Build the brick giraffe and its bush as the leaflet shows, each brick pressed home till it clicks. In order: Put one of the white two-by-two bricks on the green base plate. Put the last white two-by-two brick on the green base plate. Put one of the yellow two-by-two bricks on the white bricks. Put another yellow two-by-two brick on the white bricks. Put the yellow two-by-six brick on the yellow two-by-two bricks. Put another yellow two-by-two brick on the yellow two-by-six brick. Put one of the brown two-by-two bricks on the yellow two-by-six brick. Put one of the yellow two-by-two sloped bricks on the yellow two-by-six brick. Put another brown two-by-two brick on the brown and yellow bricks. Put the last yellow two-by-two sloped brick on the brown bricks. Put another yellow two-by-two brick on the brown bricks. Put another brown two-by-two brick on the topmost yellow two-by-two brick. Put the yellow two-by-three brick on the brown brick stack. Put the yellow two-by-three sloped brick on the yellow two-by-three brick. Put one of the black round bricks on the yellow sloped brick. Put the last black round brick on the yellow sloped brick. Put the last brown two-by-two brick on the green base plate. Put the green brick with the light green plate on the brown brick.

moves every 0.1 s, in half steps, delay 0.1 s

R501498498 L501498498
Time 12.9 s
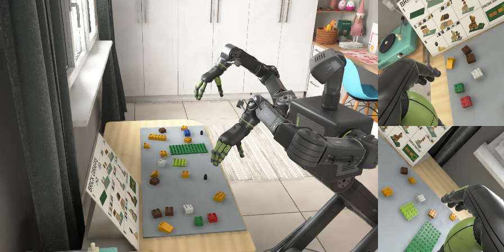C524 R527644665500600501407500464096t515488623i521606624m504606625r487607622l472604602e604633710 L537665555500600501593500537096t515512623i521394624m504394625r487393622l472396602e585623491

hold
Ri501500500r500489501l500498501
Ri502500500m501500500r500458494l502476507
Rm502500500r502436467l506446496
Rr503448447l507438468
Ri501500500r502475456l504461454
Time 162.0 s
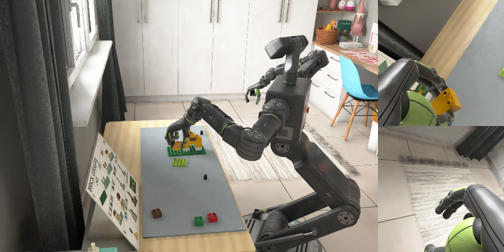C524 R607706816500600499420501560049t515514624i524579625m506579626r490540566l479539560e685624768 L490679616500600500591500459026t515474624i524434625m506433625r490457556l478458551e550645543

L506486573502538501500e459490527
L508486573500538500500e453494532
L508486573501536498500e452492536
L508488573502538499500
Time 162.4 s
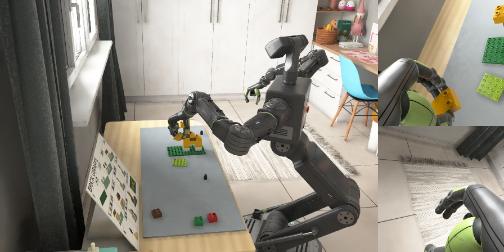C524 R607706816500600499420501560049t515514624i524579625m506579626r490540566l479539560e685624768 L492676632500600500576500435026t515474624i524434625m506433625r490457556l478458551e540643550

L508490573502538501500
L509490574500538500500
L509492574500538500500
L508494573502538501500
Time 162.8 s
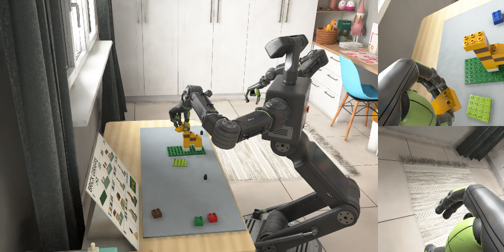C524 R607706816500600499420501560049t515514624i524579625m506579626r490540566l479539560e685624768 L494674648500600500554500416026t515474624i524434625m506433625r490457556l478458551e530642560

L508494573502538499500
L508496573501538498500e460490557
L507500575500536500500e460494565
L508504579502530501500e464498566
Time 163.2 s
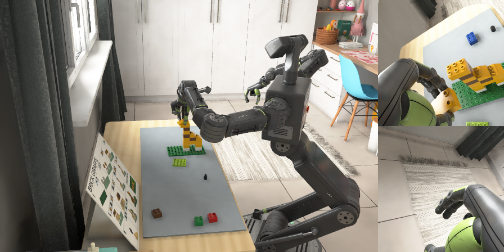C524 R606706816500600499420501560049t515514624i524579625m506579626r490540566l479539560e685624768 L496673665501600500528500404026t515474624i524434625m506433625r490457556l478458551e521641573

L512514581502522501500
L510522565502512501500
L506526543
L503520518
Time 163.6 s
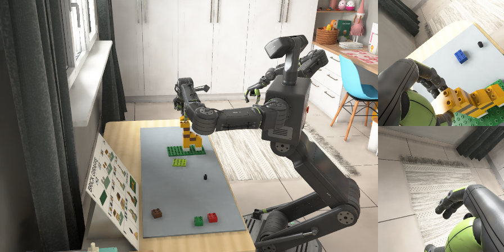C524 R606706816500600498420501560049t515514624i524579625m506579626r490540566l479539560e685624768 L498677681501600500514500401026t515474624i524434625m506433625r490457556l478458551e515642585

L499506502500500500500
L499498498
hold
hold
